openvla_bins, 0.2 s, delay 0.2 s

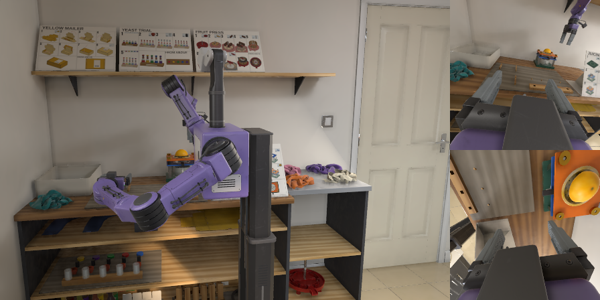R -200 -63 1983, 0 98 17, -21 -17 96, 94. L -458 116 1438, -9 -17 98, 100 -2 9, 94. Base. Camera 1417, 0 -98 -17

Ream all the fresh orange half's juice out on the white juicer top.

done
